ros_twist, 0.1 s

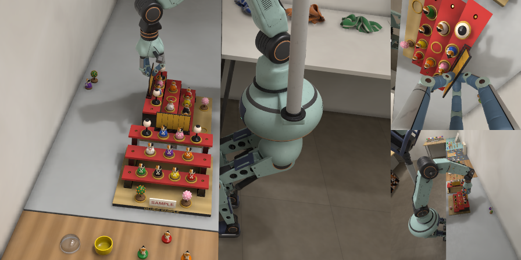R 407 174 937, -6 -10 -99, 100 -4 -6, 0, tips 0 -9 146, 5 5 145, -5 5 144. Base. Camera 280 1530 1808, -3 -77 -63, -99 -5 11

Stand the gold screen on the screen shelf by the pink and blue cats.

twist: {linear: {x: 0.007, y: 0.012, z: -0.015}, angular: {x: 0.07, y: 0.05, z: 0.00}}
gripper: {position: 0.004}
thumb: {thumb_x: 0.000, thumb_y: 0.000, thumb_z: 0.000}
index: {index_x: 0.000, index_y: 0.000, index_z: 0.000}
middle: {middle_x: 0.000, middle_y: 0.000, middle_z: 0.000}
cmd_vel: {linear: {x: 0.000, y: 0.000}, angular: {z: 0.00}}
